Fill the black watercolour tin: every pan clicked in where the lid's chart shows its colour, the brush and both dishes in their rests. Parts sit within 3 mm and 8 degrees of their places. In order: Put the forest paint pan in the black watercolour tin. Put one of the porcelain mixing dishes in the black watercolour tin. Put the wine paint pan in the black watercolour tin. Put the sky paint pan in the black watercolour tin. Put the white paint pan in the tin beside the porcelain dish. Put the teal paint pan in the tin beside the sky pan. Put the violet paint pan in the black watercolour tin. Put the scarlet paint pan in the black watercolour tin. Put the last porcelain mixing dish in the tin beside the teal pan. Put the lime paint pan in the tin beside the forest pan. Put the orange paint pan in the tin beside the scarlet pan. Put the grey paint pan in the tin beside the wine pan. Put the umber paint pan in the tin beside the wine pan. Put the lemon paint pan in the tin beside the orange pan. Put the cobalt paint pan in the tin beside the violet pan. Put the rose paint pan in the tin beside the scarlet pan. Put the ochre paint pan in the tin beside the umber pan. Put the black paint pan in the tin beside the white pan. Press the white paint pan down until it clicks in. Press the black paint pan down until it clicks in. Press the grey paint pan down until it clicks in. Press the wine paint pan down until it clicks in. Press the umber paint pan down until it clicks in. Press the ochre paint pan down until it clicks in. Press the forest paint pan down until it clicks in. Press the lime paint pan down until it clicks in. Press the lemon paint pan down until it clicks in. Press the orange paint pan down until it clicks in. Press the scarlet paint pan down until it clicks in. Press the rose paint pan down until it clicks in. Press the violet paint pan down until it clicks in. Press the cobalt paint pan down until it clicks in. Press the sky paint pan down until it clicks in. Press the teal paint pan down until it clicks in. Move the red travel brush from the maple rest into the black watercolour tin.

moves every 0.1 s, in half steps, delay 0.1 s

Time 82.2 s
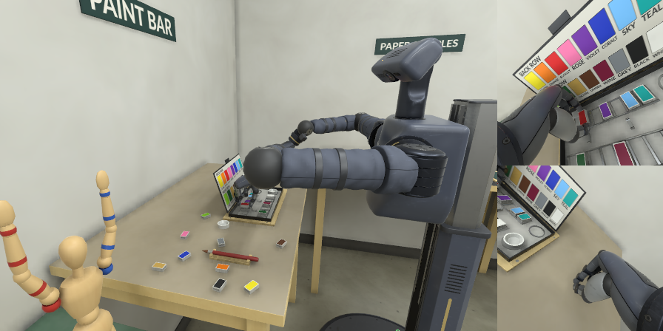C517 R538589548495600500401495509000t514538623i519549625m506544568r490541561l479540555e641539574 L497598469495600501599506485015t515474624i515433625m507455564r490458558l479458552e510539385

L500510500
L500506500
L500504500
Ri500501499
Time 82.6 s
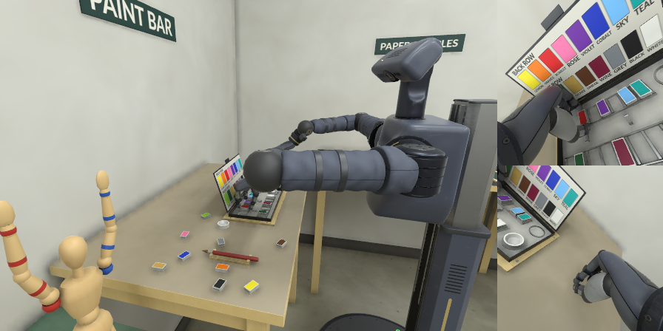C517 R538589548495600500401495509000t514538623i519549625m506544568r490541561l479540555e641539574 L497601469494600501598506482015t516474624i515433625m507455564r490458558l479458552e510541384

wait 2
L500502500t500497499i501504499
L500500500t501500500i500501500
Rt501503499 Lt500502500i500499500
L500498500t500503500i500497500
L501488497t500504500i500496500
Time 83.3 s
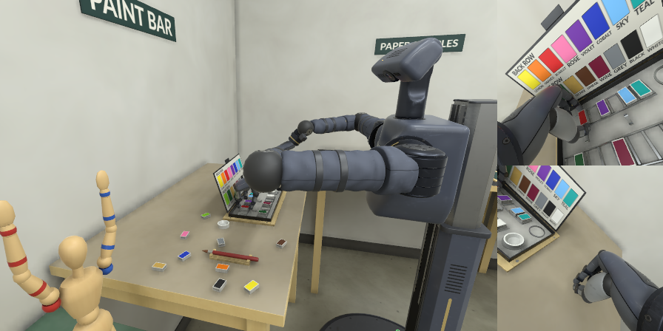C517 R538589548495600500401495509000t514538623i519549625m506544568r490541561l479540555e641539574 L497601469495600501598505482017t516476624i515432625m507455564r490458558l479458552e510541384

L499474491497500499500t500508500i500492500m500501503r500500502l500501502e500480493
L498468473494498501500t499511500i500490500m500501505r500500503l500502503e501472483
L495470454489496502500t499508500m500500506r500500504l500501502e502474468
L485480430485494502500t499504500m500500506r500502505l500500502e505478459
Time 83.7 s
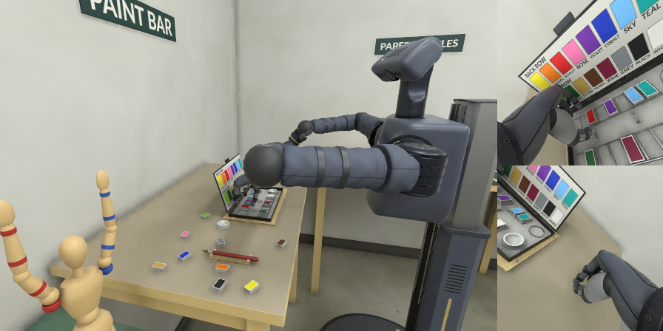C517 R538589548495600500401495509000t514538623i519548625m506544568r490541561l479540555e641538574 L497595464494600498598506482031t515485624i515422625m507456568r490458560l478460555e510537383

L472490414480496503500m500500505l500500502e508478448
L455502413476502503500r500501503
L442508425473508505500r500500502l500500502
L442514451477514505500
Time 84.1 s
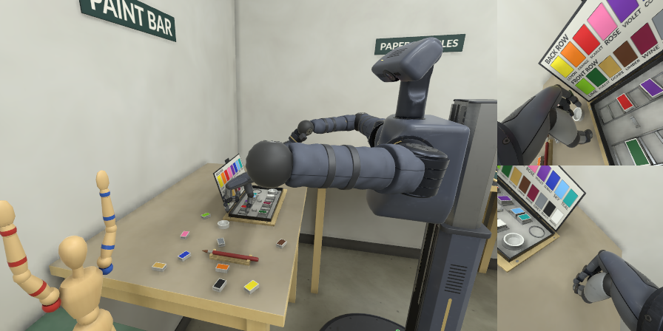C517 R538589548495600500401495509000t514538623i519548625m506544568r490541561l479540555e641538574 L489594446491598482598505482034t515487624i515420625m507456574r490460565l478460557e511533371

Rt500503499 L451518474483516503500l500500502
L469516488489512502500
Ri500502500 L488512496494506501500l501501501
L497506499
